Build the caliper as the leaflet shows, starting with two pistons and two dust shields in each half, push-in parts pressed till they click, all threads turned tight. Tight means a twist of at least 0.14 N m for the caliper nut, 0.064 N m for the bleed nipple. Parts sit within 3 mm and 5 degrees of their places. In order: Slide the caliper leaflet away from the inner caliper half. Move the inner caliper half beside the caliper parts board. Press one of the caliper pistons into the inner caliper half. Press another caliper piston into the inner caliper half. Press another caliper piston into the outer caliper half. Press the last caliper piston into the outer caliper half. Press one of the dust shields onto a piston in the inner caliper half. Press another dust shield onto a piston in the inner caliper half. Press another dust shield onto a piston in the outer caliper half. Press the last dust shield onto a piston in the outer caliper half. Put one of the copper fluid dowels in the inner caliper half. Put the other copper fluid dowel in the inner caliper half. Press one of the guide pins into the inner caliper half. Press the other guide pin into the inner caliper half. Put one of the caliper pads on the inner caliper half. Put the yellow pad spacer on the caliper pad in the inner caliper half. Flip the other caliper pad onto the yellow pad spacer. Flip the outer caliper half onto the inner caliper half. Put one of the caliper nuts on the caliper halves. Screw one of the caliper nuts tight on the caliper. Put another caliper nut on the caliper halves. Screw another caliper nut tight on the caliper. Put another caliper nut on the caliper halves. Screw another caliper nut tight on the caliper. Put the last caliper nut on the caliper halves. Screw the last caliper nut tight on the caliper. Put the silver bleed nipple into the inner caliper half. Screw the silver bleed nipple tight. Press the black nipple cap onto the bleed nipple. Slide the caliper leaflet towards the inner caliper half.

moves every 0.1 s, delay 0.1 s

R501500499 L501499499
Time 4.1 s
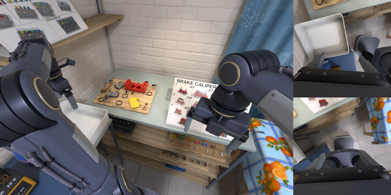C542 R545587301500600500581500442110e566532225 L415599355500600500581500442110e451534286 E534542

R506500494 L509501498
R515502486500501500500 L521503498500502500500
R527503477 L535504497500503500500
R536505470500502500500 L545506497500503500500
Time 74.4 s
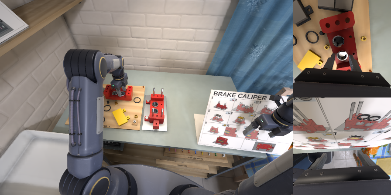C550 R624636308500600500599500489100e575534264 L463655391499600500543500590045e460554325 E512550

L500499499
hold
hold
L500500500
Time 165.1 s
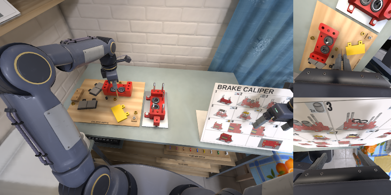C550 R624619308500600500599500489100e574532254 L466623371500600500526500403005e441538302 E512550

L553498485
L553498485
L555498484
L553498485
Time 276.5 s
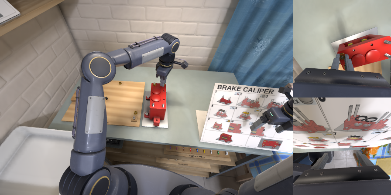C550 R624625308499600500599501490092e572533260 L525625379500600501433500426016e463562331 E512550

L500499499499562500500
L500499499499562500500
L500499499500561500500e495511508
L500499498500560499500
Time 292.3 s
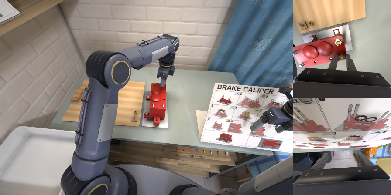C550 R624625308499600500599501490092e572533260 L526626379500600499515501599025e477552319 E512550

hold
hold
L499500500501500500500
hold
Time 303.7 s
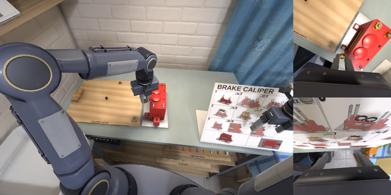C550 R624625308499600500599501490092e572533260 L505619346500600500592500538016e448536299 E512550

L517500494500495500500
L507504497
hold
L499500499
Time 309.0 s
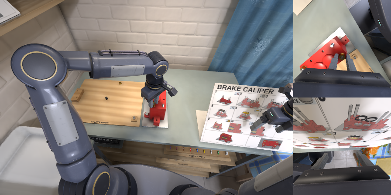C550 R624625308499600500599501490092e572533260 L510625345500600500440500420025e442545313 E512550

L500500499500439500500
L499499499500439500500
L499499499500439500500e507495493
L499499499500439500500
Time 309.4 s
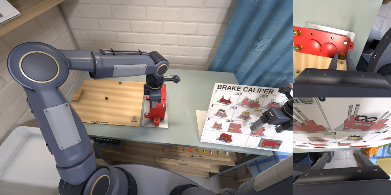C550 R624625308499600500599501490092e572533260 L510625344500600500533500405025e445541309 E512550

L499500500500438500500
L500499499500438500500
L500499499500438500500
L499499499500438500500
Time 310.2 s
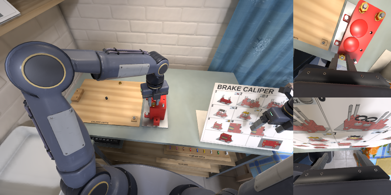C550 R624625308499600500599501490092e572533260 L510625344500600500592500538025e451537301 E512550

L499500499500438500500e507497495
L499499499500442500475
L499499500500462500500
L500499499
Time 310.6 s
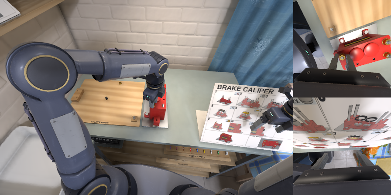C550 R624625308499600500599501490092e572533260 L510625345500600500541500591017e453536299 E512550

hold
hold
L500500499500500500500
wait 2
L499500499500525500500
L499500499500549500500
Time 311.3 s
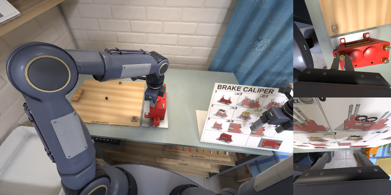C550 R624625308499600500599501490092e572533260 L510625345500600500541500591016e453536299 E512550

L499500499500562500500
L499500499500562500500
L499500499500562500500
L499500499500561500500
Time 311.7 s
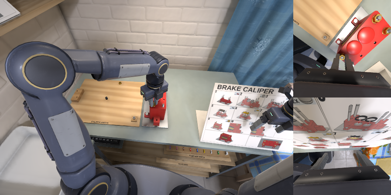C550 R624625308499600500599501490092e572533260 L510625345500600500596500529016e450537302 E512550

L499500499500562500500
L499500499500562500500e491507511
L499500499500562500500
L499500499500562500500
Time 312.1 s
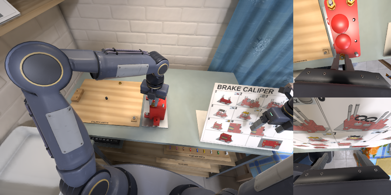C550 R624625308499600500599501490092e572533260 L510625345500600500584500445016e447540306 E512550

L499500499500563500500
L499500499500561500500
L499500499500562500500
L499500499500563500500
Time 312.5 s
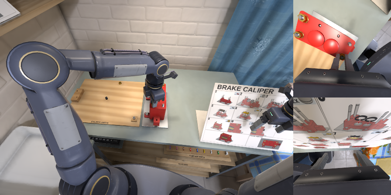C550 R624625308499600500599501490092e572533260 L510625344500600500510500401016e444542310 E512550

L499500499500563500500
L499500499500563500500e491511513
L499500499500563500500
L499500500500562500500
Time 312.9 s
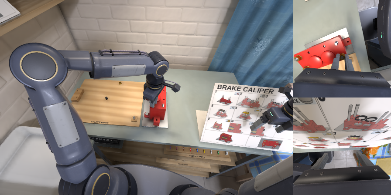C550 R624625308499600500599501490092e572533260 L510625344500600500422500437016e440546314 E512550

L499500500500563500500
L499500500500563500500
L499500500500562500500
L499500500500562500500e491515515
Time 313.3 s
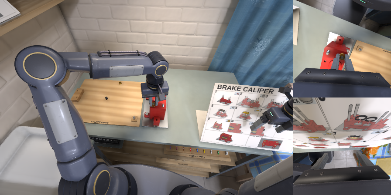C550 R624625308499600500599501490092e572533260 L510625344500600500401500511016e438551319 E512550

L499500500500561500500
L499500500500558500510
L499500500500538500509
L499500500500515499500
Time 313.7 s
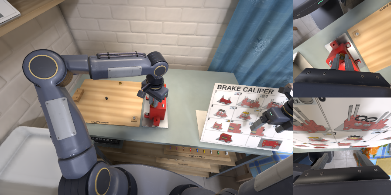C550 R624625308499600500599501490092e572533260 L510625344500600500443500582016e435556324 E512550

hold
hold
hold
L500499498500496500500
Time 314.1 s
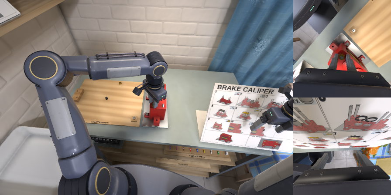C550 R624625308499600500599501490092e572533260 L510625345501600500445500584025e435556324 E512550

L500499498500476500500
L500499499500453500500
L500499499500441500500
L500499499500438500500e508488489
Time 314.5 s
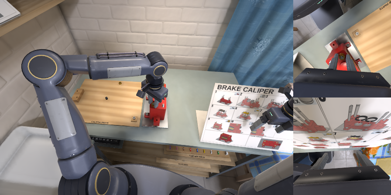C550 R624625308499600500599501490092e572533260 L510625344500600500415500553025e437552320 E512550

L499499499500439500500
L499500499500438500500
L499500499500438500500
L500499499500439500500
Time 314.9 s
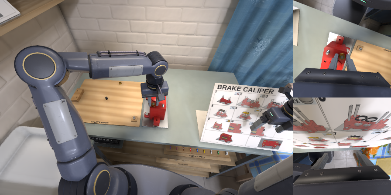C550 R624625308499600500599501490092e572533260 L510625344500600500405500469025e440547315 E512550

L499499499500439501500
L499499499500438500500
L499499499500439500500
L499499499500438500500e507494493
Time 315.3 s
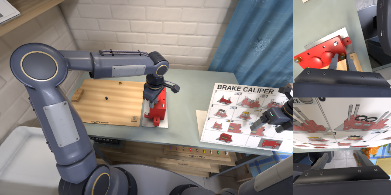C550 R624625308499600500599501490092e572533260 L510625344500600500474500404025e443543311 E512550

L500500499500439500500
L499500500500438500500
L499499499500439500500
L500499499500438500500
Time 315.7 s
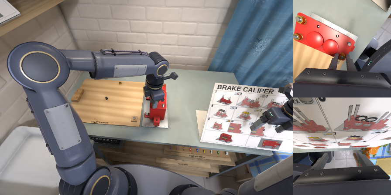C550 R624625308499600500599501490092e572533260 L510625345500600500546500411025e446540307 E512550

L500499499500438500500
L499499499500439500500
L499499499500439500500
L499500499500439500500
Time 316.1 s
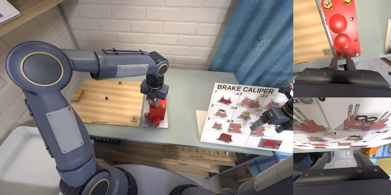C550 R624625308499600500599501490092e572533260 L510625344500600500598500479025e449538304 E512550

L500500499500438500500
L499499499500439500500
L499499499500438500500e506497495
L499499499500442500475
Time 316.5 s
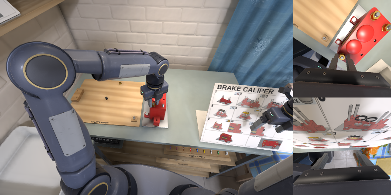C550 R624625308499600500599501490092e572533260 L510625344500600500579500562025e452536300 E512550

L499500500500463500500
hold
L500500499500497500500
L500499499
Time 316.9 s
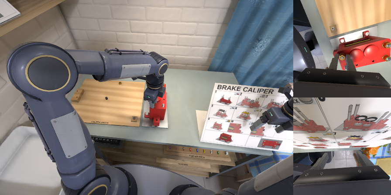C550 R624625308499600500599501490092e572533260 L510625345500600500545500589016e453536300 E512550

hold
hold
hold
L500499499500524500500
L500499499500548500500
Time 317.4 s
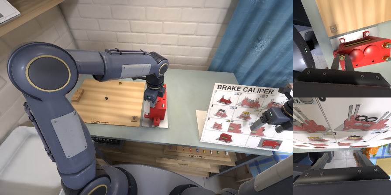C550 R624625308499600500599501490092e572533260 L510625345500600500553500585016e453536300 E512550

L500499499500562500500
L500499499500561500500
L499499499500561500500
L499499499500561500500
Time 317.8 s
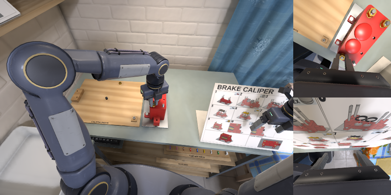C550 R624625308499600500599501490092e572533260 L510625345500600500600500503016e450538303 E512550

L499499499500561500500
L499499499500562500500
L499499499500561500500
L499499499500561500500e490508511
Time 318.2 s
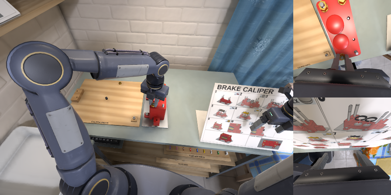C550 R624625308499600500599501490092e572533260 L510626345500600500567500426016e447540306 E512550

L499499499500562500500
L499499499500562500500
L499499499500562500500
L499499499499560500500
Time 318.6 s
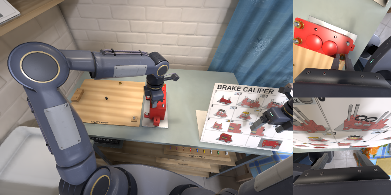C550 R624625308499600500599501490092e572533260 L510625344500600500497500400016e444543310 E512550

L499499499500561500500
L499499499500561500500
L499499500500561500500
L499499500500562500500e491512513
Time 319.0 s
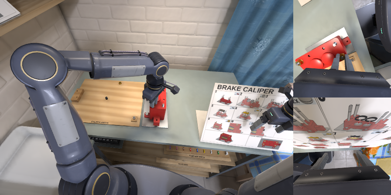C550 R624625308499600500599501490092e572533260 L510626344500600500422500437016e441546314 E512550

L499499500500561500500
L499499500500561500500
L499499500500560500500
L499499500500560500500
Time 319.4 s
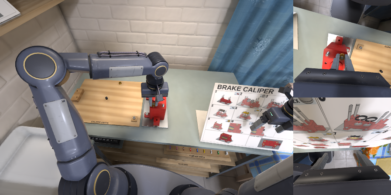C550 R624625308499600500599501490092e572533260 L510626344500600500404500529016e437551319 E512550

L499499500500561500500
L499499500500557500510e493516515
L500499500500538500509
L500499500500515500500
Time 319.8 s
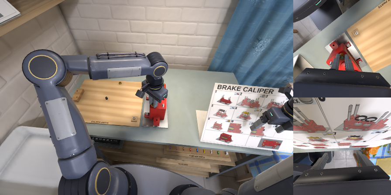C550 R624625308499600500599501490092e572533260 L510626344500600500440500580016e435556324 E512550

hold
hold
hold
L499500498500496500500
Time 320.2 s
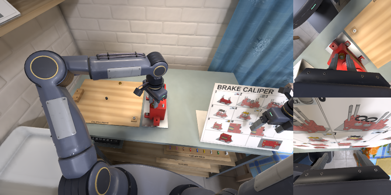C550 R624625308499600500599501490092e572533260 L510626345500600500442500581025e435556324 E512550

L499500499500476500500
L499500499500453500500
L500499499500441500500
L500499499500438500500
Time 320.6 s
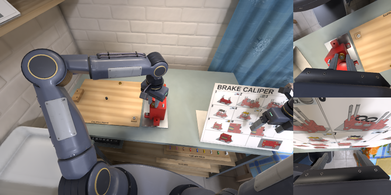C550 R624625308499600500599501490092e572533260 L510626344500600500408500539025e437552320 E512550

L499499499500440500500
L499499499500439500500
L499499499500438500500e507491490
L500499499501438500500
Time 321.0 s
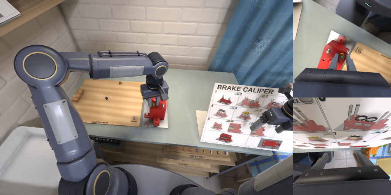C550 R624625308499600500599501490092e572533260 L510626345500600500411500455025e440547315 E512550

L499500499500439500500
L499499499500439500500
L499499499500438500500
L500499499500440500500
